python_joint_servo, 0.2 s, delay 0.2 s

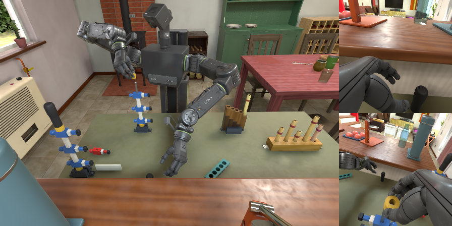R joints 138 39 -105 112 104 -54 78, 458 -9 329, -6 45 -89, 99 15 1, 19, tips 13 21 105, 21 52 106, 5 54 105, -9 36 47, -19 35 43. L joints 104 42 -121 79 54 -30 121, 723 236 107, 44 -54 -72, -78 -63 0, 40, tips 13 -13 105, 20 -66 105, 6 -65 106, -8 -34 56, -18 -33 50. Torso joints 607. Base. Camera 1107 402 643, -77 -28 -58, -33 94 -3
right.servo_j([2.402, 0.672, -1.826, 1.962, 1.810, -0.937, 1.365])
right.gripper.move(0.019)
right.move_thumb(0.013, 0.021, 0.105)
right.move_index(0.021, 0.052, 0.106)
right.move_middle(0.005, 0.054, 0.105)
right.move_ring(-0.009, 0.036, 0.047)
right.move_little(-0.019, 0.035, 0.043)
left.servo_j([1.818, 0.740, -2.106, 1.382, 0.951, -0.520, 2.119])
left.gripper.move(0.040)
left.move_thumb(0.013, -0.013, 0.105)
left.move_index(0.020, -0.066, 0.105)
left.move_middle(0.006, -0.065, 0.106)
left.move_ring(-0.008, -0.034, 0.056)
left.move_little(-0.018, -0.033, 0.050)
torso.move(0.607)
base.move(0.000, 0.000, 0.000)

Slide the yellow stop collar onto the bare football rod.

right.servo_j([2.406, 0.649, -1.866, 2.008, 1.744, -0.886, 1.440])
right.gripper.move(0.004)
right.move_thumb(0.014, 0.031, 0.103)
right.move_index(0.020, 0.046, 0.104)
right.move_middle(0.005, 0.051, 0.104)
right.move_little(-0.018, 0.035, 0.043)
left.servo_j([1.815, 0.740, -2.106, 1.382, 0.947, -0.519, 2.122])
left.move_thumb(0.013, -0.014, 0.105)
left.move_little(-0.018, -0.033, 0.049)
torso.move(0.608)
